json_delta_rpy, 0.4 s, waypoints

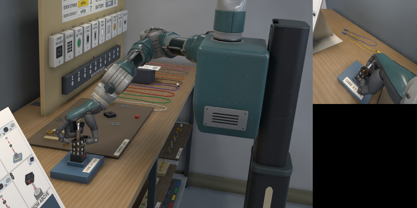R 436 17 78, -8 29 -95, 96 29 1, 28, tips 16 17 106, 16 76 107, 7 44 72, -10 40 63, -21 39 57. Base. Camera 16 1088 605, 17 -93 -32, -98 -20 6

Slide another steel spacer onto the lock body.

{"arm": {"position": {"x": 0.2, "y": -6.6, "z": 62.1}, "rotation": {"roll": -0.2, "pitch": -0.3, "yaw": 7.1}, "grip": 0.28, "thumb": {"thumb_x": -0.1, "thumb_y": -0.2, "thumb_z": 0.1}, "index": {"index_x": 0.1, "index_y": -0.3, "index_z": 0.0}, "middle": {"middle_x": -1.0, "middle_y": -0.4, "middle_z": 2.3}, "ring": {"ring_x": 0.0, "ring_y": 0.0, "ring_z": 2.6}, "little": {"little_x": 0.0, "little_y": 0.0, "little_z": 1.9}}, "base": {"forward": -0.1, "left": -0.1, "turn_left": 0.0}}
